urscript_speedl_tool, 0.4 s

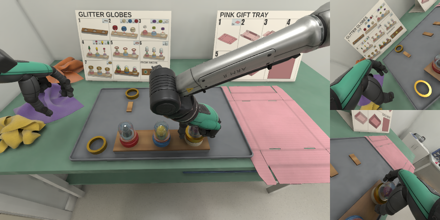R 91 346 233, 0 100 1, 94 0 33, 69, tips 15 5 125, 24 89 125, 6 89 126, -10 41 66, -21 39 60. L -281 252 262, 0 100 0, -16 0 -99, 55, tips 15 -11 124, 24 -82 126, 6 -81 125, -10 -40 66, -21 -39 60. Base. Head 0 35. Camera 416, 0 74 68, 100 0 0

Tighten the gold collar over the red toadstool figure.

speedl(in_tool([0.000, -0.003, 0.000, 0.03, -0.01, -2.03]), a=5) # right
rq_move(71) # right
set_thumb([0.000, 0.000, 0.000]) # right
set_index([0.000, 0.000, 0.000]) # right
set_middle([0.000, 0.000, 0.000]) # right
set_ring([0.000, 0.000, 0.000]) # right
set_little([0.000, 0.000, 0.000]) # right
speedl(in_tool([0.000, 0.000, 0.000, 0.00, 0.00, 0.00]), a=5) # left
rq_move(108) # left
set_thumb([0.000, 0.000, 0.000]) # left
set_index([0.000, 0.000, 0.000]) # left
set_middle([0.000, 0.000, 0.000]) # left
set_ring([0.000, 0.000, 0.000]) # left
set_little([0.000, 0.000, 0.000]) # left
set_base([0.000, 0.000, 0.000])
set_head([0.00, 0.00])
